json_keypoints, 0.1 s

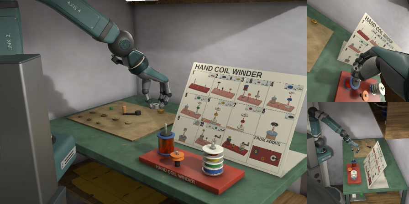R 285 -326 168, 0 1 -100, 53 -85 0, 14, tips 15 32 124, 24 61 125, 6 60 125. Base. Camera -767 -462 495, 95 13 -29, 13 -99 -4
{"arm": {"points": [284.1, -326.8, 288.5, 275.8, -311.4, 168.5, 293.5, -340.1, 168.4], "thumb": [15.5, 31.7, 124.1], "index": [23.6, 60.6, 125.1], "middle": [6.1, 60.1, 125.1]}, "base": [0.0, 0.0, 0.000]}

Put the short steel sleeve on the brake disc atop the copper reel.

{"arm": {"points": [247.4, -352.8, 293.2, 242.4, -343.7, 173.2, 251.1, -361.7, 173.1], "thumb": [15.7, 45.2, 120.0], "index": [22.5, 54.2, 123.2], "middle": [5.8, 52.9, 122.0]}}
